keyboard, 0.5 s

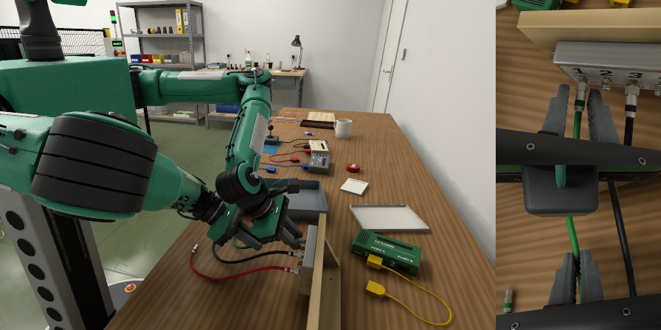R 23 460 546, 78 61 -12, -26 14 -96, 6. L 112 429 522, 64 77 9, -27 33 -90, 20. Base. Camera 511, 0 41 91, 100 0 0

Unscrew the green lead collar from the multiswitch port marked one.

R> x3 L> d4 r1 s2 i16 l5 x13
